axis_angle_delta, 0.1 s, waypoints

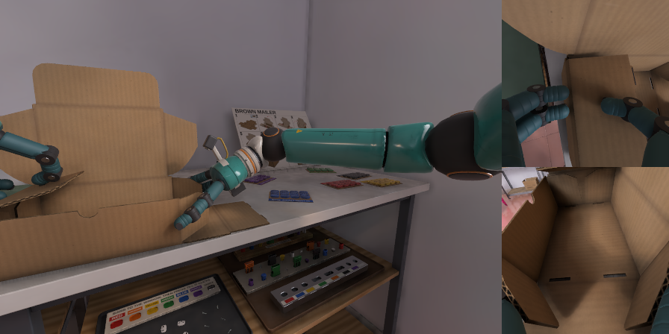R 563 -98 815, 5 89 -46, 99 -8 -6, 126, tips 0 -87 138, 12 84 140, -12 82 141. L 596 101 869, 50 -34 -80, -25 -94 24, 33, tips 0 25 128, 12 -25 131, -12 -25 131. Base. Camera 176 -44 956, 86 -47 -18, -48 -88 0

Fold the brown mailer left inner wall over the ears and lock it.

right position: 0.0 0.1 -0.1; rotation: -0.54 -0.75 0.39 0.5; thumb: 0.0 0.1 0.0; index: 0.0 -0.1 0.0; middle: 0.0 -0.1 0.1
left position: 0.5 0.1 -1.5; rotation: 0.80 -0.27 0.53 13.2; gripper: 3.4; thumb: 0.0 0.2 0.1; index: 0.0 0.0 -0.1; middle: 0.0 0.0 -0.1
base: 0.0 0.0 0.0
